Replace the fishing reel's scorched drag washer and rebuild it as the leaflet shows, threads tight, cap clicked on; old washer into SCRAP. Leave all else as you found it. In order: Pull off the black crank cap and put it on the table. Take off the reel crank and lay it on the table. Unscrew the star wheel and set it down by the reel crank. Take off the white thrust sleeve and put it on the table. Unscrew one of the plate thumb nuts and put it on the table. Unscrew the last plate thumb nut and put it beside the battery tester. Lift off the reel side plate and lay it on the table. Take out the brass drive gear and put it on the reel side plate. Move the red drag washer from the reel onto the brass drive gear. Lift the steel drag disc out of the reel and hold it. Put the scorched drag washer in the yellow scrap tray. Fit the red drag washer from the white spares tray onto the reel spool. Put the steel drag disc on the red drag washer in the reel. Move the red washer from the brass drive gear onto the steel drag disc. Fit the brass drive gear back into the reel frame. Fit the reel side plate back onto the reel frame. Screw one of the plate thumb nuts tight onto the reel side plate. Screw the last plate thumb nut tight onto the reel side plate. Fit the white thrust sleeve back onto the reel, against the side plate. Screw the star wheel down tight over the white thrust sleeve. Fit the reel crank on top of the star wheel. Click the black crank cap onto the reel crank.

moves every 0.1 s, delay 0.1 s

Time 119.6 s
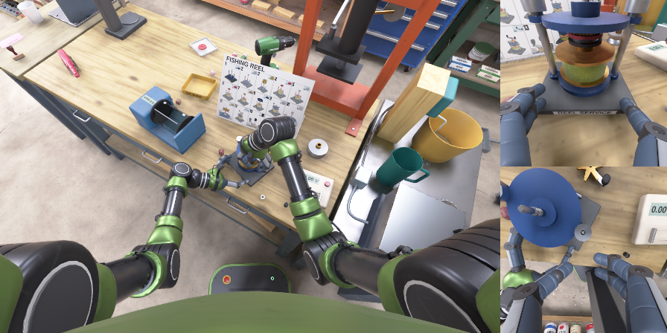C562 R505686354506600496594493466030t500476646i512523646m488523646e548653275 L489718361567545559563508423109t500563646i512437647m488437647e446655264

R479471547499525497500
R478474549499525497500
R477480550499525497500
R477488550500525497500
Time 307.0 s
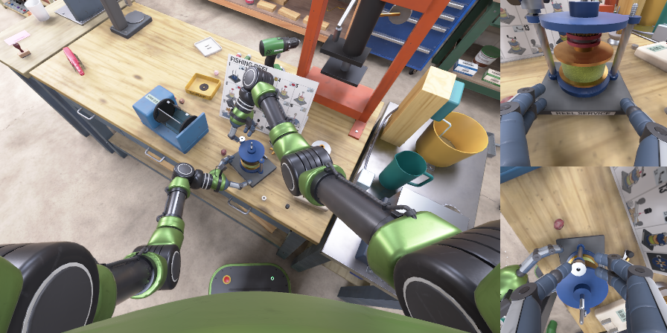C562 R494690385500600500575500566033t500474645i512523647m488523646e536627315 L491719360567545559563508423109t500564645i512437647m488438646e447655264

R524500515t500501500
R530500502t500502500
R525501486t500502500
R516501474t500502500
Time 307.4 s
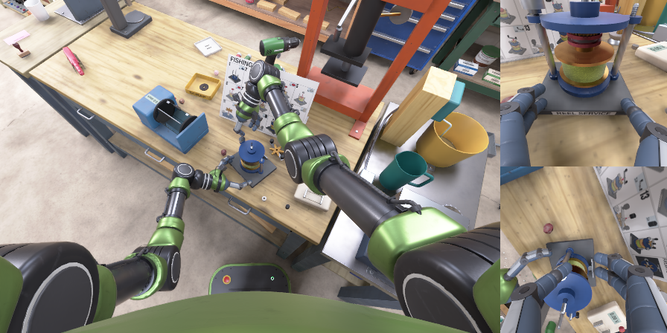C563 R502690389500600500575500566031t500475645i512523647m488523646e539624318 L491718360567545559563508423110t500564645i512437647m488438646e447655262

R499500470t500501500
R486500474
R475500485t500497501
R470500498
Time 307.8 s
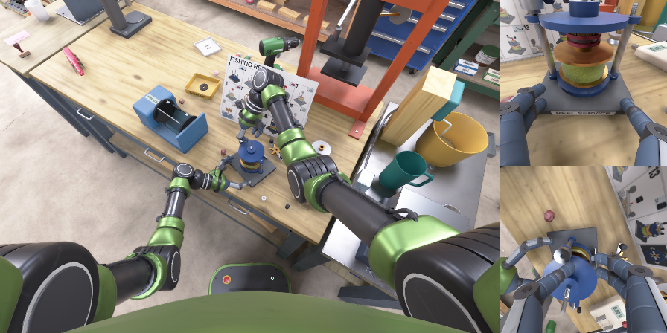C562 R500690381500600500575500566028t500479645i512523647m488523646e539632311 L491719360567545559563508422109t500563645i512437647m488438646e446655263

R474500513t500496501
R482501524t500497501
R498501529t500498500
R512500526
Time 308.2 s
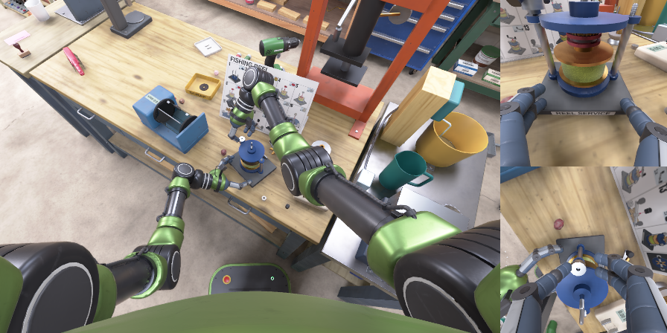C562 R494691386500600500575500566034t500473646i512523647m488523646e535625317 L491719360567544559563508423110t500564645i512437647m488438646e447655263

R524500515t500501500
R529500502t500502500
R525501486t500503500
R517501473t500503500
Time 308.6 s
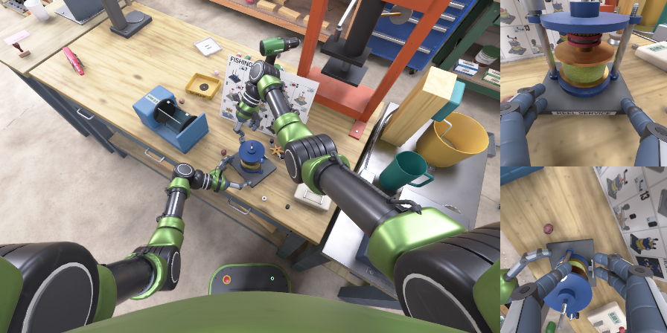C563 R502690389500600500576500566032t500475646i512523647m488523646e539624318 L491718360567545559563508422110t500564645i512437647m488439647e447655262

R500501470
R486500473
R475500485t500498500
R470500496500500499500t500497500
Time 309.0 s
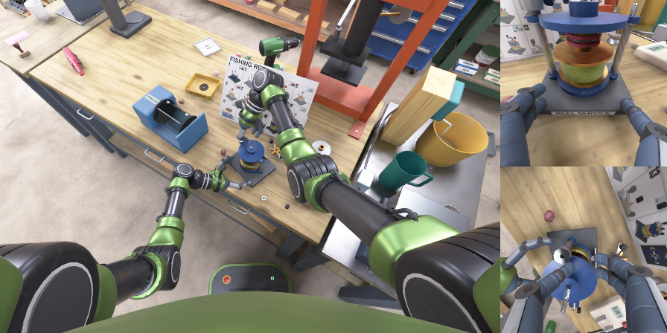C562 R501691382500600500575500566028t500479645i512523647m488523646e539632312 L491718360567545559563508422109t500563645i512437647m488438646e446655263

R473502501505500494500t500496500
R480503501509500489500t500496500
R489504499509500490500
R495502498t500499500
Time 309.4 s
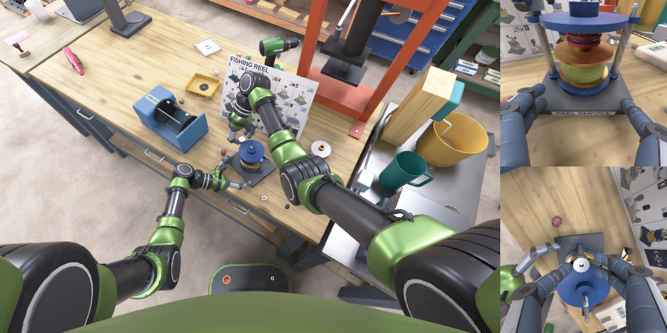C562 R494691381507600505575492566032t500475645i512523647m488523646e535631310 L491719360567545559563508422110t500564645i512437647m488438646e447655263

R498500499t500501500
hold
hold
hold
hold
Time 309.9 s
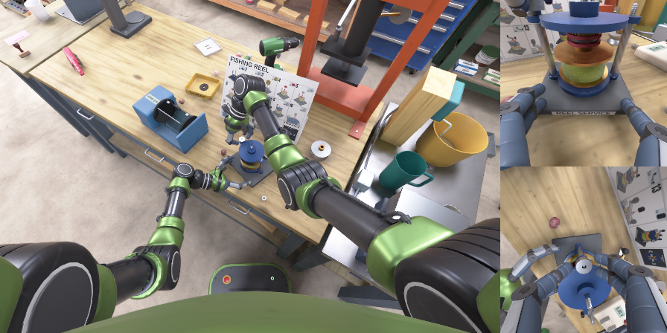C562 R493691381510599509575487565031t500475645i512523647m488523646e534633308 L491718360567545559563508422110t500564645i512437647m488438646e447655263

hold
R501499501495500505500
R502497502491500510500
R503497503491500511500
R503498505
R501499513
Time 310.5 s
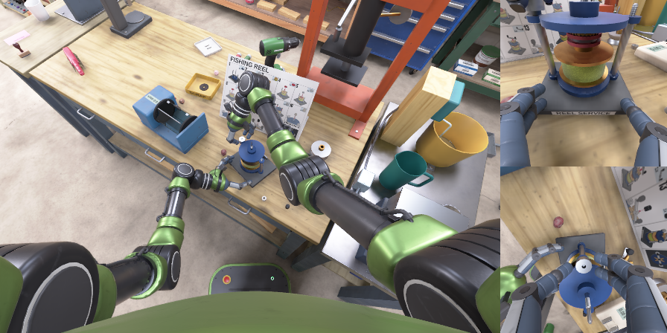C562 R494691382502600502575498566031t500475645i512523647m488523646e536630312 L491719360567545559563508422110t500564645i512437647m488438646e447655263

R499499522
R505499527
R515500525
R525500514
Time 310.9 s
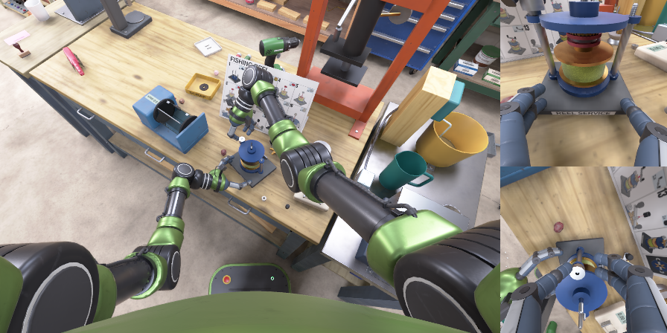C562 R495691388500600500575500566032t500475645i512523647m488523646e535622319 L491719360567545559563508422110t500564645i512437647m488438646e447655263

R530500500
R524500484
R514501472
R497500471
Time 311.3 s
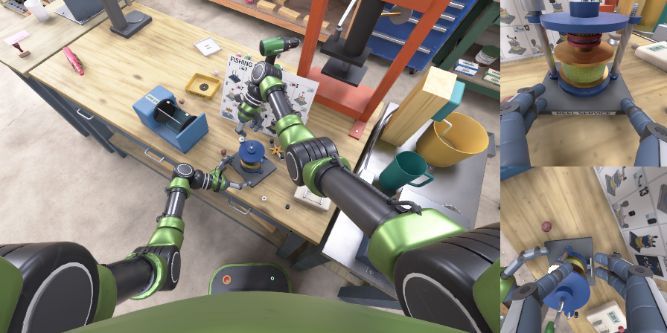C563 R503691388499600500575500566031t500475645i512523647m488523646e540628315 L491718360567545559563508422110t500564645i512437647m488438646e447655263

R483501475
R473501488t500497501
R469501502
R476501517t500496502
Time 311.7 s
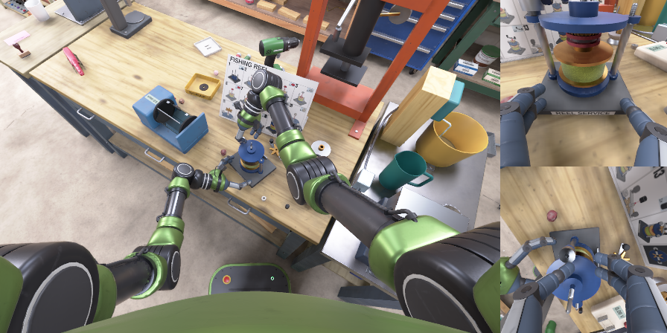C562 R500691381500600500575500566028t500478644i512523647m488523646e539632311 L491719360568545559562508422109t500563645i512437647m488437646e446655263

R486501527
R503501529t500499501
R517500524
R527500510
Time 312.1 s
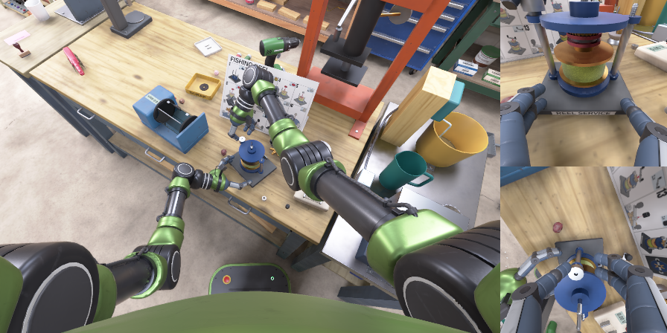C562 R495691387500600500575500566034t500473647i512523647m488523646e535624318 L491719360567544559563508422110t500564645i512437647m488438646e447655263

R529500495t500502499
R522500480
R511501470t500501499
R505500472
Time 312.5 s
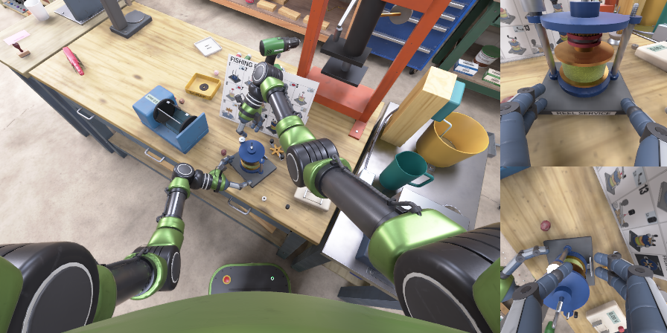C563 R503691387499600500575500566031t500476646i512523647m488523646e540629314 L491718360567545559563508422110t500564645i512437647m488438646e447655263

R503500478
R493500483
R480500485
R469500493
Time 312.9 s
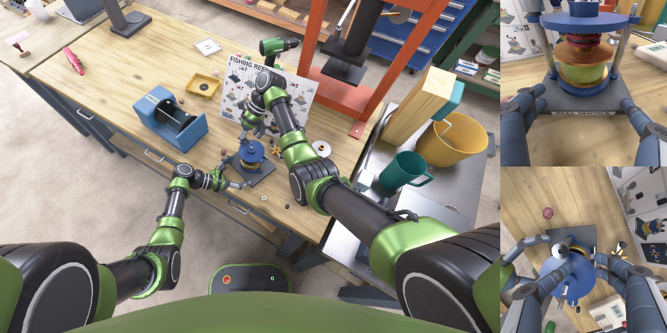C562 R504691381499600501575500566031t500476645i512523647m488523646e541634310 L491719360568545559563508422109t500564645i512437647m488438646e447655263

R465500502500500499500
R474501507504500494500
R485503507509500489500
R494503504509500490500
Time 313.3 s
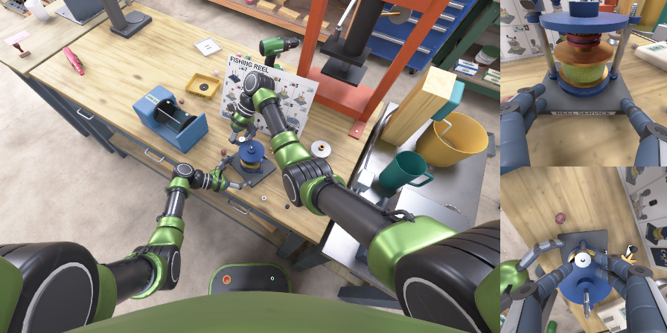C562 R494691380503600502575497566031t500476645i512523647m488523646e535632310 L491719360567545559563508422110t500564645i512437647m488438646e447655263

hold
hold
hold
hold
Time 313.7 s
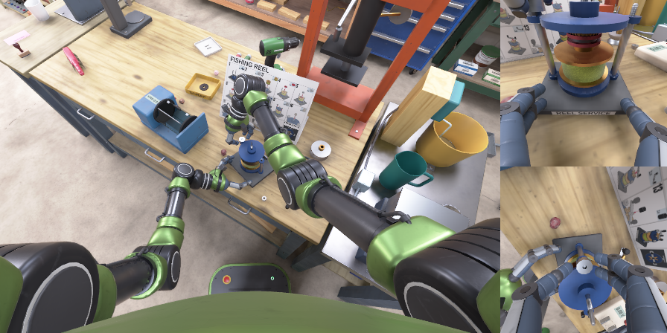C562 R493692381510599509575487565031t500476645i512523647m488523646e534633308 L491718360567545559563508422110t500564645i512437647m488438646e447655263

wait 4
R501501499t500504500i500494499m500496500
R501501498
Rt500504500i500495500
R501500499t500504500i500496500m500496500
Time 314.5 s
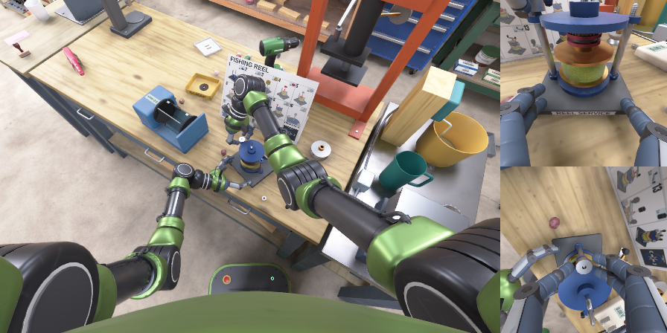C562 R494692381510599509575487565024t500479645i512519646m488520646e534633308 L491718360567545559563508422110t500564645i512437647m488438646e447655263

Rt500504500i500496500m500496500
Rt500504500i500495500m500496500
Rt500499500i500500501m500496500
Ri500501500m500496501
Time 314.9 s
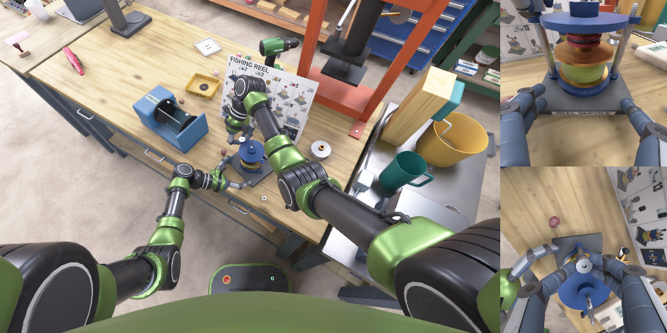C562 R494692381510599509575487565019t500480646i512516647m488516646e534633308 L491719360567545559563508422110t500564645i512437647m488438646e447655263

R500500500500501499500t500502499i500498499m500501500
R499501500500505499500t500515495i500489496m500492497
R499501500500516500500t500524489i500482493m500485493
R499500500500528500500t500521491i500484494m500486494
R499500501500536500500t500522489i500481492m500484493
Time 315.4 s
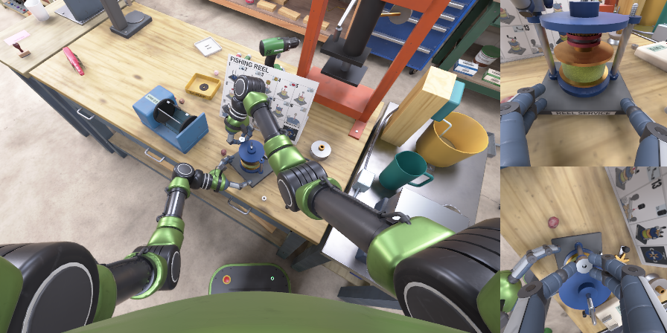C562 R494692381511599508580486558014t500484644i512515646m488514646e535634307 L491718360567545559563508422110t500564645i512437647m488438646e447655263

R499500501500541500500t500524488i500479491m500482492
R499500501500542500500t500527486i500477490m500480491
R499499501500543500500t500529484i500475488m500478489
R499499501500543500500
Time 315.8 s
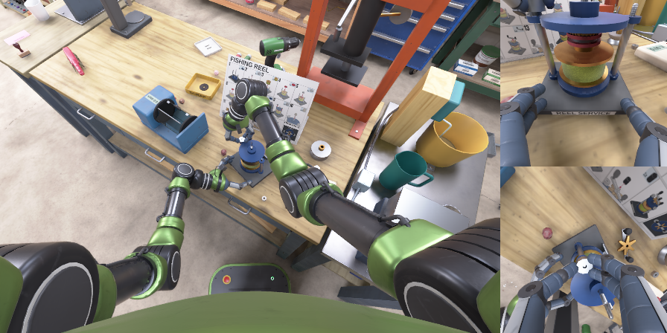C562 R493692381514599502597486520013t500484644i512514646m488513645e536637303 L491718360567545559563508422110t500564645i512437647m488438646e447655263

R499500501500543501500t500527486i500477489m500480491
R499500501501543501500t500528485m500480490
R499500501501543501500t500527486m500480491
R499499501501543500500t500525487i500479490m500482492
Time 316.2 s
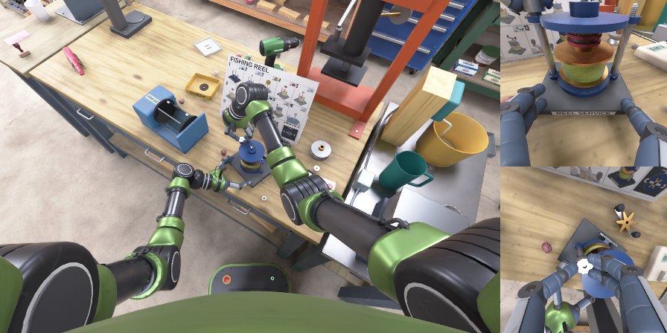C562 R493692381513599496596486474012t500484644i512514646m488513645e537640299 L491718360567545559563508422110t500564645i512437647m488438646e447655263

R499499501500543500500t500528485i500476488m500480490
R499499501500543500500t500529484i500475488m500478490
R499500501500541500500
R499500500501530500500m500478489
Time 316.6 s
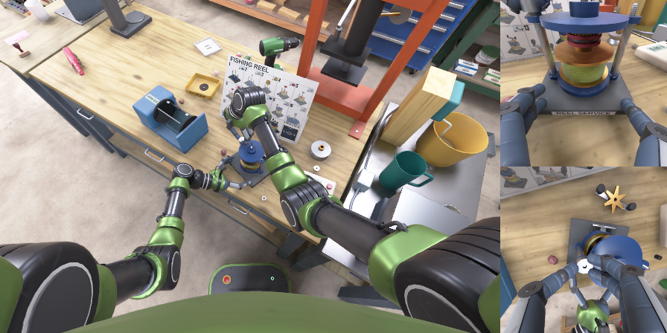C563 R493692381511599490574486434012t500485644i512513646m488513645e536641297 L491718360567545559563508422110t500564645i512437647m488438646e447655263

R499500500
hold
R499500499500503500500
hold
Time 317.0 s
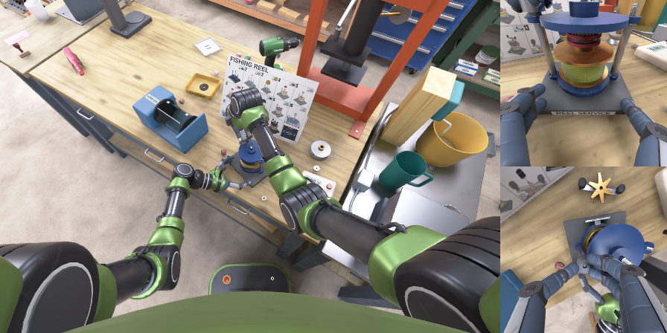C562 R493692382508599489559486421011t500485644i512513646m488513645e536642296 L491719360567545559563508422109t500564645i512437647m488438646e446655263

hold
hold
R498500499500497501500t500522489i500481491m500483492
R498500499500494501500t500508497i500493498m500494498
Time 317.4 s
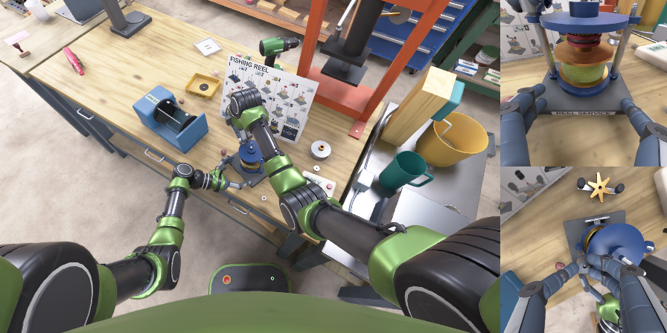C562 R493692382508599489559486421011t500485644i512513646m488513646e536642296 L491719360567545559563508422109t500564645i512437647m488438646e446655263

R498500499500492500500t500499500i500501500m500501500
R498500499500491500500t500498500i500502500m500502500
R499500499500491500500t500497500i500502500m500502500
R499499499500492500500t500496500i500503500m500503500
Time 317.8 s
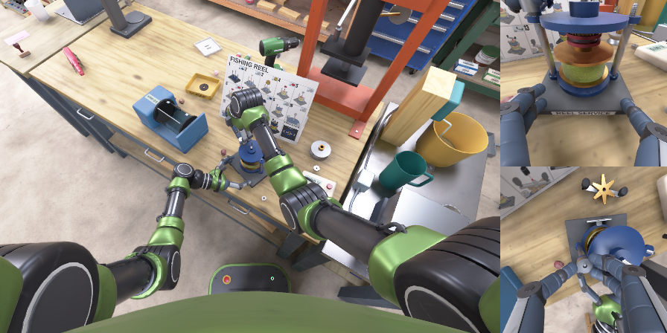C562 R493692382509599490566487426017t500482644i512516647m488516646e536642297 L491719360567545559563508422109t500564645i512437647m488438646e446655263

Rt500494500i500507499m500507500
Rt500496501i500508500
Rt500497501i500506500
Ri500502501m500502501
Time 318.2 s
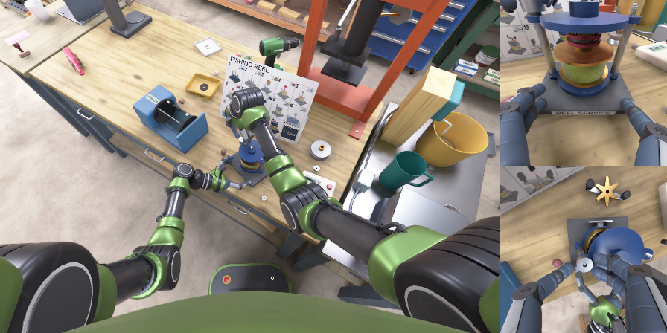C562 R493692382509599491569487429029t500477645i512524646m488522646e536642297 L491719360567545559563508422109t500564645i512437647m488438646e447655263

hold
Ri500499500
R500500500499497500500
R500500500499482500500
R500501500500465500500
R500500500500452500500
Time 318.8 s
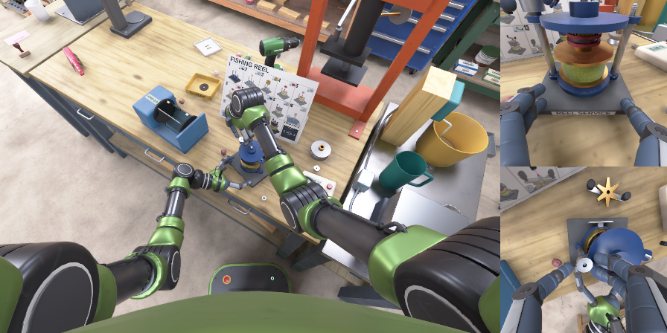C562 R493692381511599491575486435030t500476645i512523647m488523647e536641298 L491719360567545559563508422109t500564645i512437647m488438646e447655263

R500500500500446500500
R499500500500444501500
R499500499500445501500
R499500499500459501500
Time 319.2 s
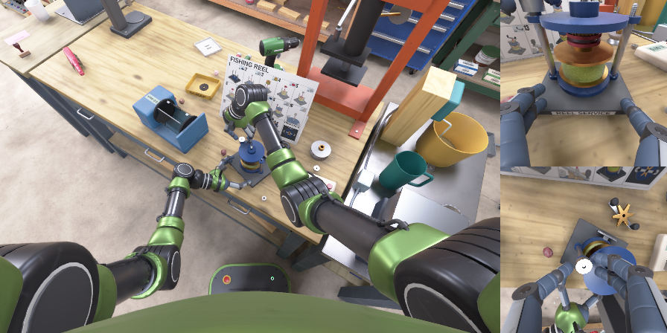C562 R494692381514599497597485478030t500476645i512523647m488523647e536639300 L491719360567545559563508422109t500564645i512437647m488438646e447655263

hold
hold
hold
hold
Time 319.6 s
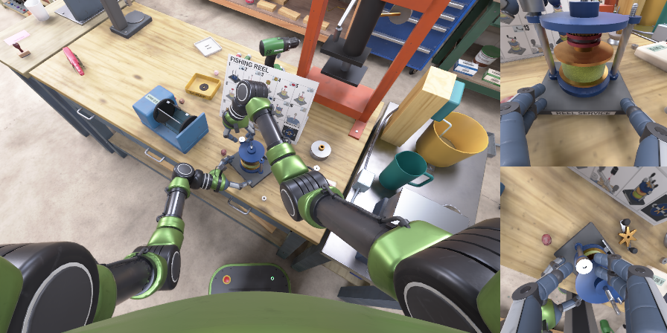C562 R493692381514599502598486513030t500476645i512523647m488523647e536637303 L491719360567545559563508422110t500564645i512437647m488438646e447655263

hold
R500500499t500503500i500496500m500495500
Rt500504500i500495500m500494500
R500501498t500504500i500495500m500494500
Rt500504500i500495500m500494500
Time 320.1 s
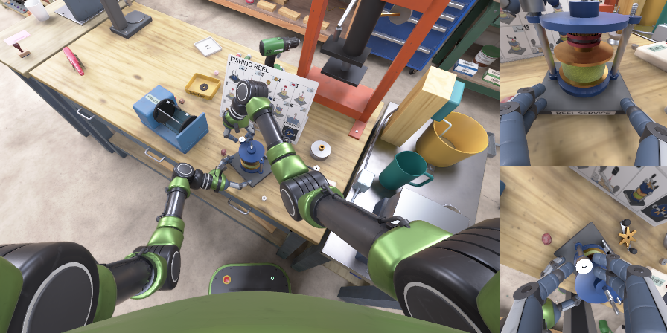C562 R493692381514599502598486514023t500479645i512520647m488519647e536637303 L491719360567545559563508422110t500564645i512437647m488438646e447655263

Rt500504500i500495500m500494500
R500500500t500499500i500495500m500494500
Rt500501500i500499500m500498499
Rt500513495i500491496m500490495
R499500500500502500500t500525488i500482492m500481491
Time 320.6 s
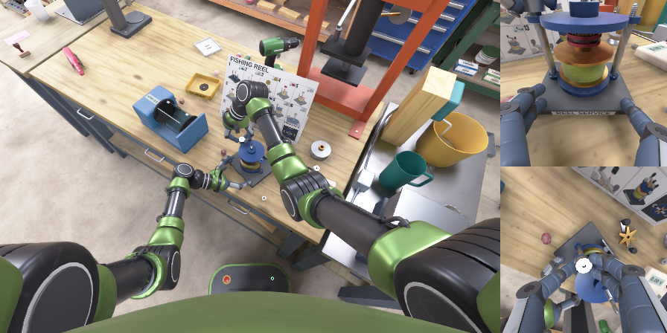C562 R494692381514599502598486514016t500481645i512515647m488514647e536637303 L491719360567545559563508422110t500564645i512437647m488438646e447655263

R499500500500505500500t500532482i500476488m500475488
R500500501500515500500t500530483
R500499501500525500500i500475488
R500499501500533500500m500478489
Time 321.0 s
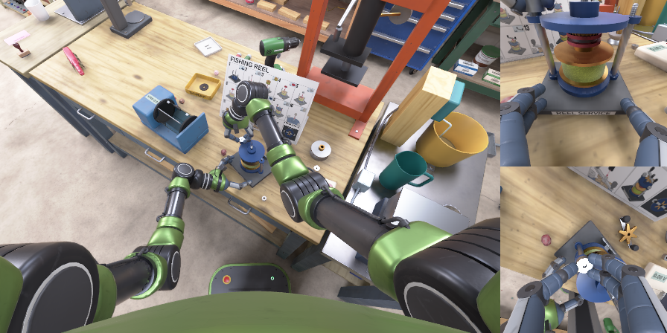C562 R494692381514599500599486502012t500484644i512514646m488512646e536638302 L491718360567545559563508422110t500564645i512437647m488438646e447655263

R500499501500537500500
R499500501500538500500
R499500501500539500500i500478489m500477488
R499500501501539500500
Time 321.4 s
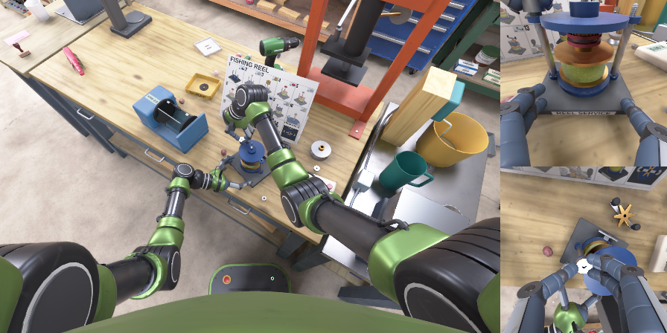C562 R493692381513599494592486463011t500484643i512513645m488512646e537640299 L491719360567545559563508422110t500564645i512437647m488438646e447655263

R499500500501539500500
R499500500501539500500
R499500500500538501500
R499500500500528501500
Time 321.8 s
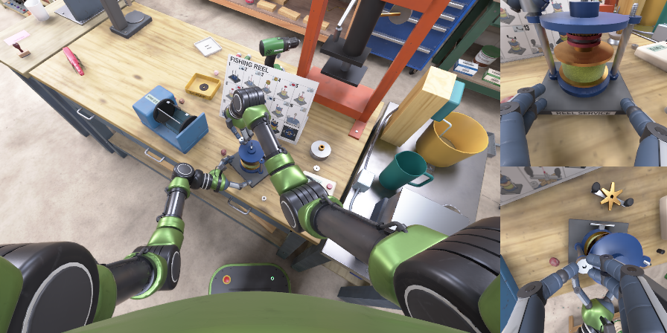C562 R493692382511599491573486433011t500485643i512512645m488513646e536641297 L491719360567545559563508422110t500564645i512437647m488438646e447655263

R499500500500517501500
Rt500527485i500480490m500474487
hold
hold
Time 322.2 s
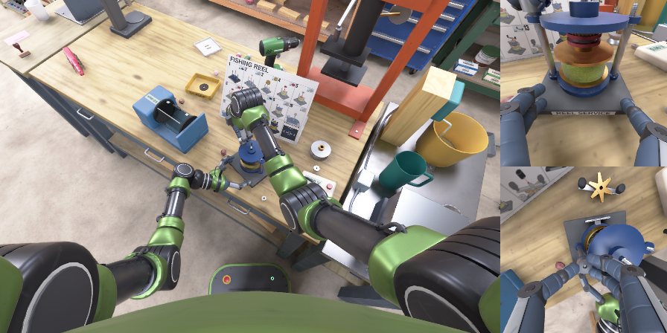C562 R493692382508599489559487421011t500486643i512512645m488514647e536642296 L491719360567545559563508422110t500564645i512437647m488438646e446655263

hold
R498501498500498499500t500519492i500484493m500479490
R498503498500495499500t500503499i500494498m500494498
R498503498499492499500t500495502i500501500m500502501
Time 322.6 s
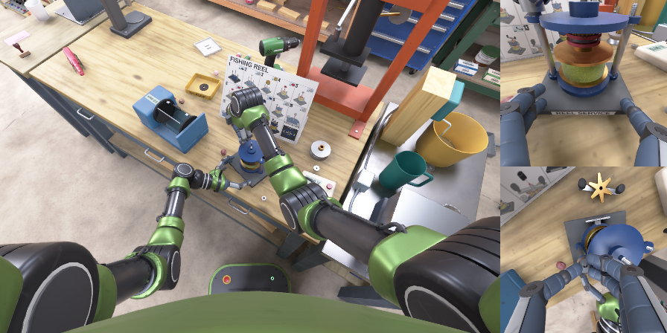C562 R493691382508599490560487421006t500490641i512512646m488513646e536642297 L491719360567545559563508422109t500563645i512437647m488438646e446655263

R498504498499491500500t500494502i500503500m500504501
R499503498499491500500t500492502i500504500m500504500
R499503498500492500500t500492502i500505500m500505500
Rt500489503i500509501m500509500
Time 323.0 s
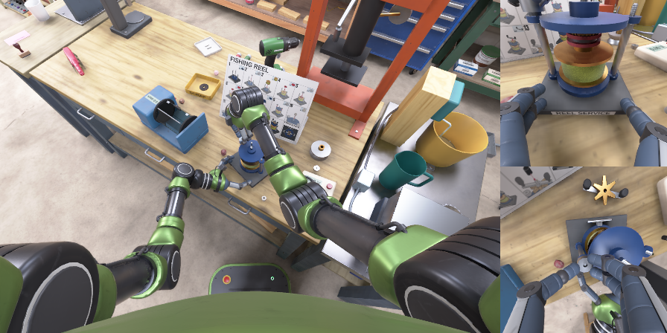C562 R493691382509599490567487427016t500483643i512515645m488517647e536641297 L491719360567545559563508422110t500564645i512437647m488438646e447655263

Rt500491502i500511501m500507500
Rt500496502i500510502m500504500
Ri500504501
Ri500500501
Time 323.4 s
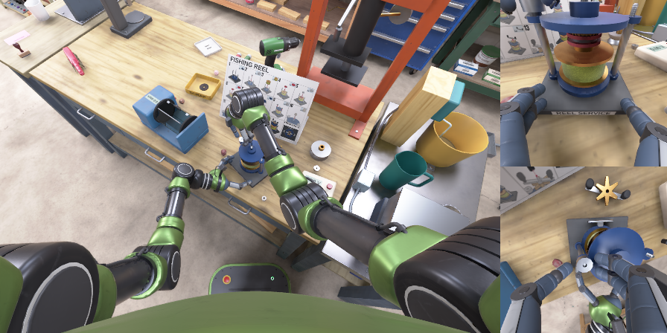C562 R493692382509599490569487429032t500476645i512525647m488524647e536642296 L491718360567545559563508422110t500564645i512437647m488438646e447655263

Ri500498500
R500500500499497500500
R500500500499482500500t500499500
R500500500500465500500
R500500500500452500500
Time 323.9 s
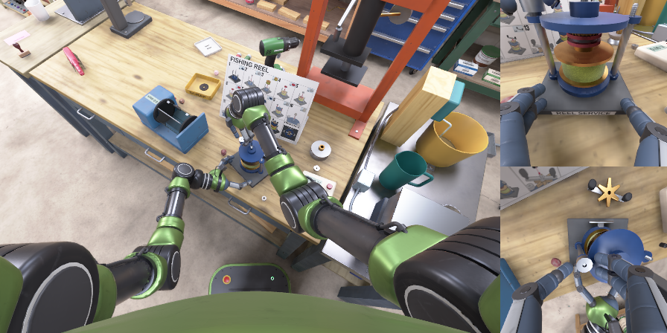C562 R493692381510599491575486435031t500476645i512524647m488524647e536641297 L491719360567545559563508422110t500564645i512437647m488438646e447655263

R500500500500445500500
R499499500500443500500
R499500499500445501500
R498499499500460501500
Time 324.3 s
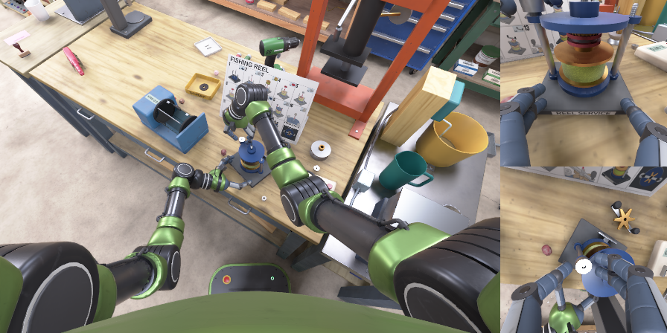C562 R493692381515599499599485493032t500475645i512524647m488524647e536638302 L491719360567545559563508422110t500564645i512437647m488438646e447655263

R499500499500476501500
hold
hold
hold
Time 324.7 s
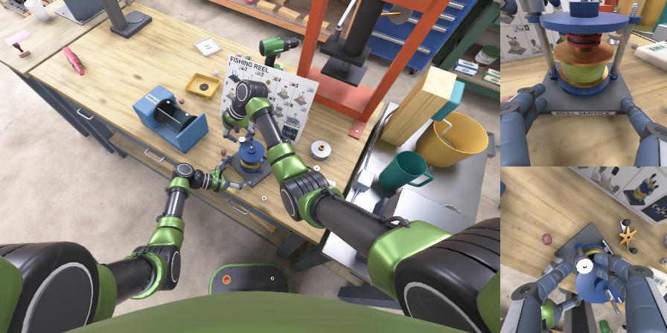C562 R493692381514599502598486514032t500475645i512524647m488524647e536637303 L491719360567545559563508422110t500564645i512437647m488438646e447655263

hold
Rt500504500i500495500m500495500
R501501499t500505500i500494500
Ri500494500m500495500
Rt500505500i500494500m500495500
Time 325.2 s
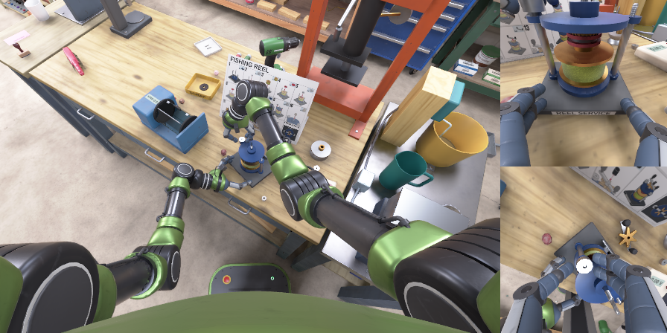C562 R493692381514599502598486514024t500479645i512519647m488520647e536637303 L491719360567545559563508422110t500564645i512437647m488438646e447655263

R500500499t500505500i500494500m500495500
Rt500505500i500494500m500495500
Rt500499500i500499500m500494500
Rm500494500
